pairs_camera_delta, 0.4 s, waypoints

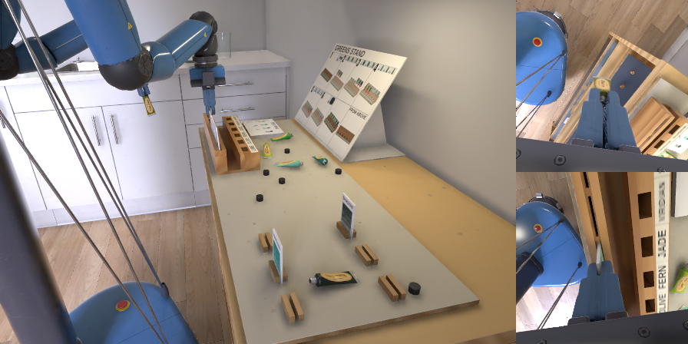R -138 -180 1003, 4 90 43, 97 -13 19, 3. L -358 -253 1082, 19 86 48, 81 -41 42, 8. Base. Camera 387, -3 -90 -43

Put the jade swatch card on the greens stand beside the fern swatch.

R: position x=+0 y=+0 z=+0 rotation rx=+0.1 ry=-0.1 rz=+0.1 grip=+16 | L: position x=+0 y=+0 z=+0 grip=-8 | base forward=+0 left=+0 turn_left=+0.0
